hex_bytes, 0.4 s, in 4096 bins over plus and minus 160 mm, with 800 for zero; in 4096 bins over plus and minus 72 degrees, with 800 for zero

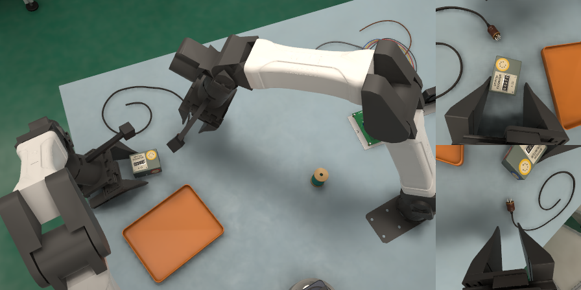R -44 833 404, -24 95 18, -87 -29 39, 36. L -158 874 321, 55 82 15, 29 -3 -96, 66. Camera 1691, 1 92 40, 100 -1 0

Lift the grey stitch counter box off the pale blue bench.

8BB8939097B987D8129957F87E37D480080C81A205
